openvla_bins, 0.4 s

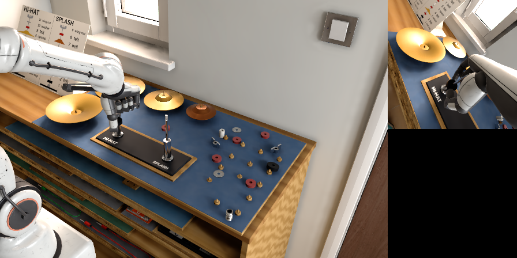R -249 -19 1196, -1 80 60, 0 -60 80, 19, tips 24 38 154, 24 93 156, 9 64 89, -14 60 80, -31 59 73. Base. Camera 752, 2 -82 -58

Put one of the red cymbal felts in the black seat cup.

173 120 143 128 143 138 48 128 125 128 127 132 128 128 128 132 128 127 131 128 127 130 128 128 128
